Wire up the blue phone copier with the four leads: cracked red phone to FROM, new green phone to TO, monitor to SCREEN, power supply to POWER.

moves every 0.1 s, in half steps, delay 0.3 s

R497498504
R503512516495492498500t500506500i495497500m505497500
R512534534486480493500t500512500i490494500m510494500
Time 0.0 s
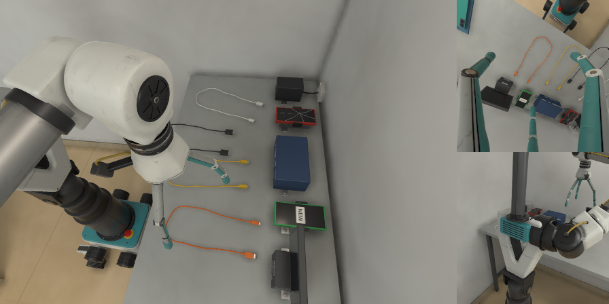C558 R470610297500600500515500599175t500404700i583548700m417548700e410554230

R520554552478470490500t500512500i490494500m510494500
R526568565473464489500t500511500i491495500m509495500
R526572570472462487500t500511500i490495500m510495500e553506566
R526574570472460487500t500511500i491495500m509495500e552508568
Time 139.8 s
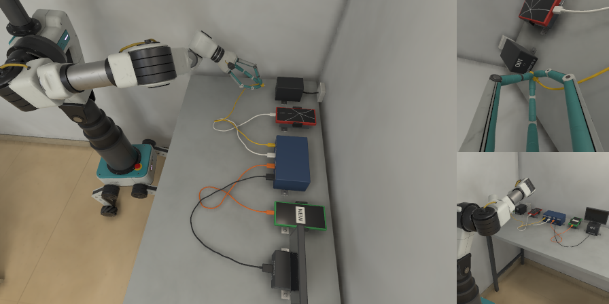C558 R525675451579561490439579506004t500495698i510503699m491504699e446592378

R513498500
hold
hold
hold
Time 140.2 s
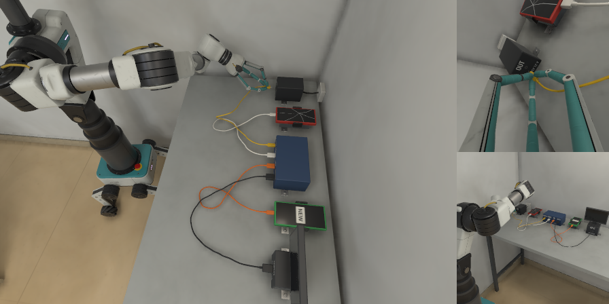C558 R531678451579561491439579506004t500495698i509504699m490504699e446595379

hold
Ri487494495m513494495
hold
hold
R500498500502498499500i486494495m514493494
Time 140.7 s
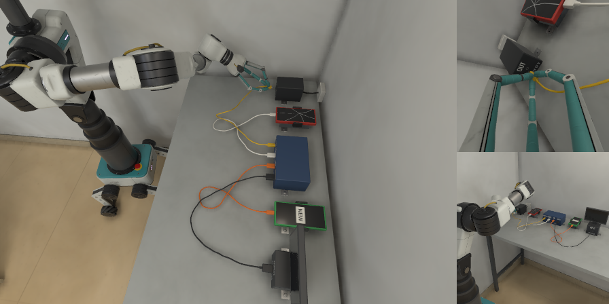C558 R532678451579561491439579506004t500495698i509504699m490504699e446595379

R504498498t500507498
R505498497i485494494
R508498498500498500500m514493494
R508498498
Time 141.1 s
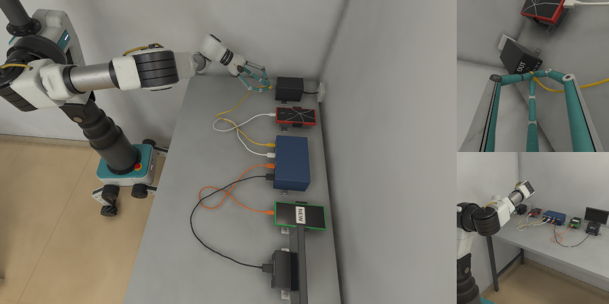C558 R532678451579561491439579506004t500495698i509503699m490503699e446595379

R508498498
R509498500
R511498499
R513498500
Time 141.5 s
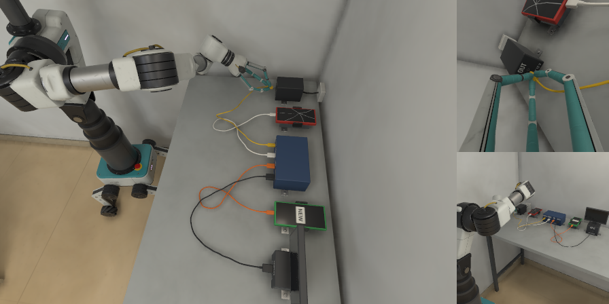C558 R534678451579561492439579506004t500495698i509503699m490503699e446595378

R515498499
R513498500
R511498499i486492494m515493494
hold
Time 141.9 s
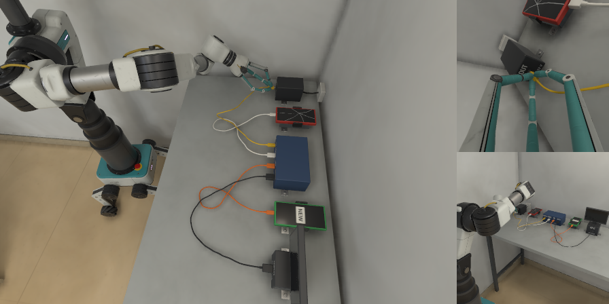C558 R535678451579561493439579506004t500496698i509504699m490504699e446596378

hold
hold
R508498498t500508497i480487491m521489491
R510496498t500509496i479486490m522489490
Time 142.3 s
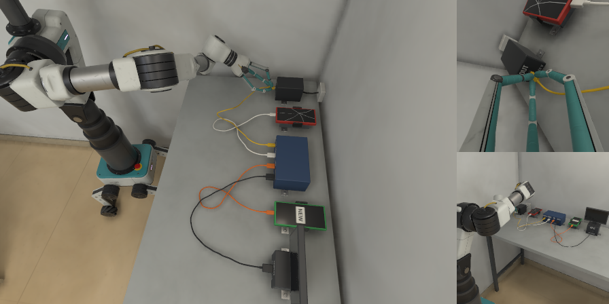C558 R536678451579561493439579506003t500497698i509505699m490504699e446596379

R513496499i478486490
R514496498i478487490
Re500500504
hold
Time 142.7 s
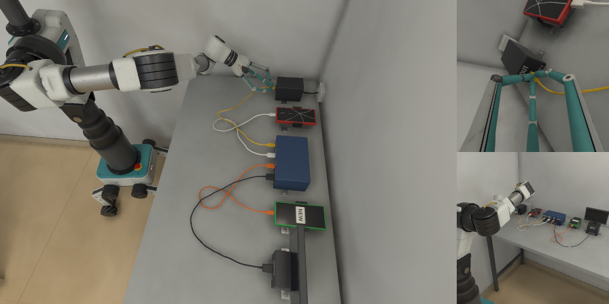C558 R536678451579561493439579506002t500498697i509504699m491505699e446596379

Rt500506498i477488490m522487490
hold
hold
R510498498t500508497i474488488m525486488
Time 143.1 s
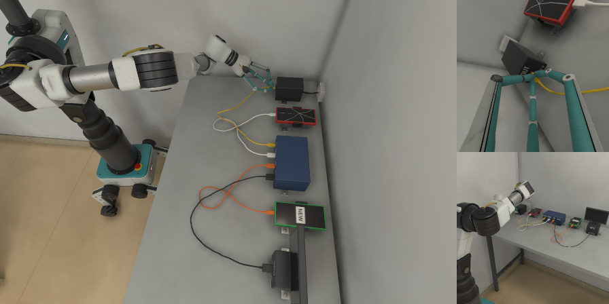C558 R537678451579561493439579506001t500499696i510503699m491505699e446596379

R512498497i473488487
R514498498
Ri474489489m526486488
hold
R512500497
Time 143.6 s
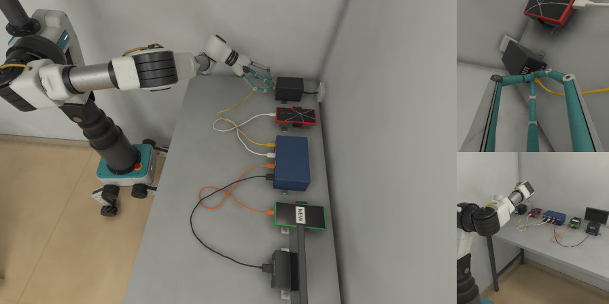C558 R537677450579561493439579506001t500499696i509503699m491505699e446596379

hold
Rt500506499m526488488
hold
hold
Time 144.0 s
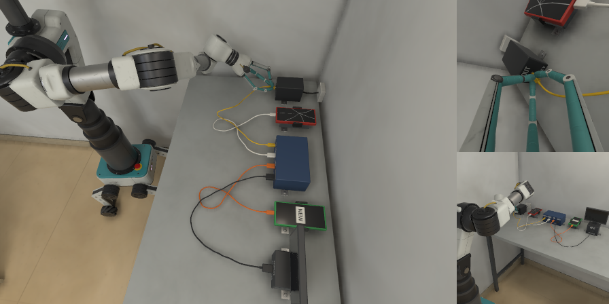C558 R538677451579561493439579506000t500500695i509504699m491504699e446596379

R514500496
hold
R515500495
Rt500505498i474488488m527489488
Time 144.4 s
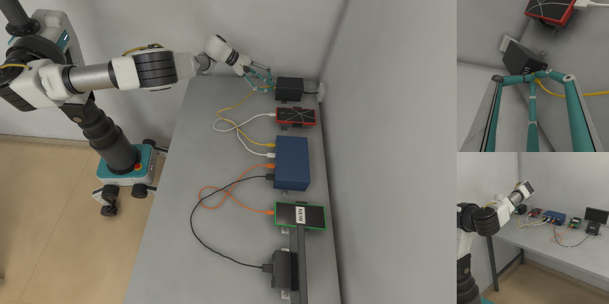C558 R538677451579561493439579506001t500500696i509505699m491505699e446596379

hold
hold
hold
R505500497t500504499i479491491m521492491
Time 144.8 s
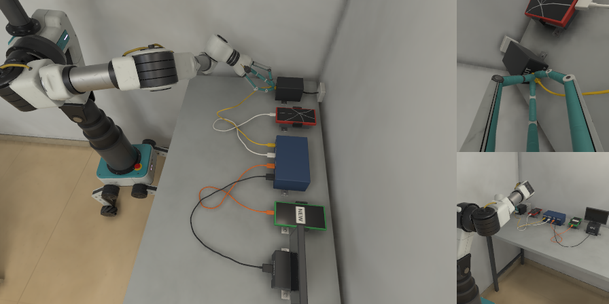C558 R538677450579561493439579506001t500500696i509504699m491505699e446596379

R501500497t500501500i493497498m507497498
R496500497t500499500i501500500m499500500
R491500500t500499500i501500500m499500500
R487500500t500498500i501501500m499501500
R483496501499500498500t500498500i502501500m499501500
R481484502t500492501i505503500m496504500
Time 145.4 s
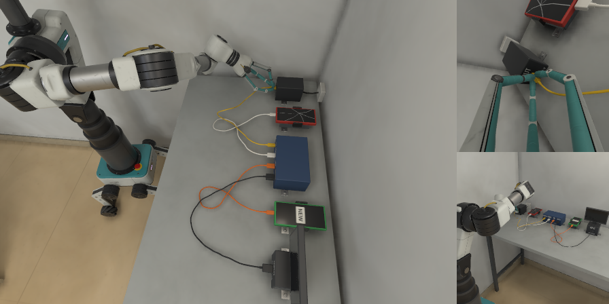C558 R538677450579561493439579506004t500499696i510505699m489505699e446596379

R479466503t500488502i504503500m496504500
R471442505t500489502i502502500
R461422505t500493501i501501500e491446486
R443410509t500491501i506504500m495503500e488434484
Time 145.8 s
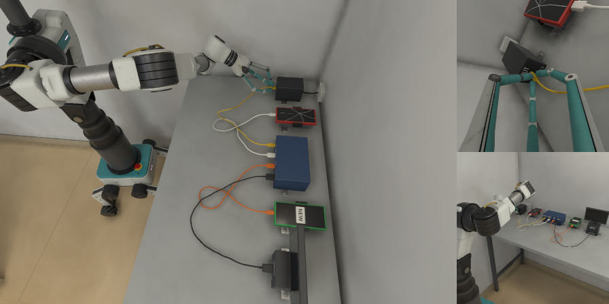C558 R536677450579561493440580506013t500492697i514507699m486508699e446595378

R425406509t500490501i508505500m493504500e484428481
R413406512m495503500e484432485
R410408511e482434486
R421420511t500499500
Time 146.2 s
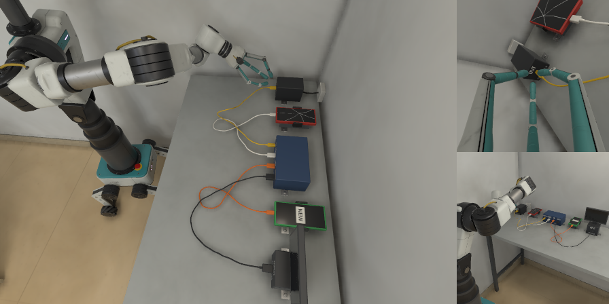C558 R530666451579560493440580506030t500479699i518510699m481511700e445588376

R437438507
R461460505
hold
hold
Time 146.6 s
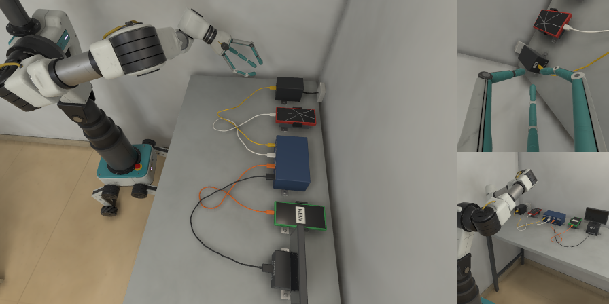C558 R517652452580560493440580506039t500474700i523513699m478513700e442577373

hold
R496498502
hold
hold
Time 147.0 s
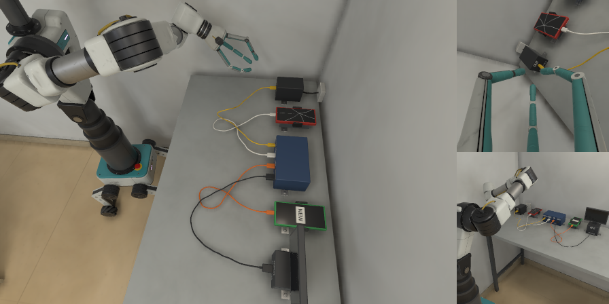C558 R514649452579560493440580506039t500474700i523513699m478513700e441574373

hold
hold
hold
hold
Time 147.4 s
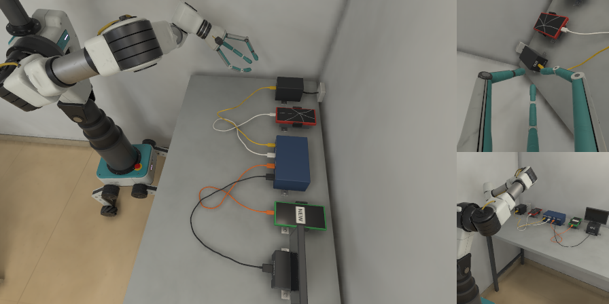C558 R514649452579561493440580506039t500474700i523513699m478513700e441574373

hold
hold
hold
hold
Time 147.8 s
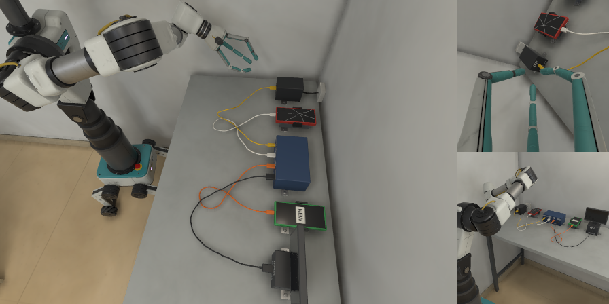C558 R514649452579561493440580506039t500474700i523513699m478513700e441574373

done
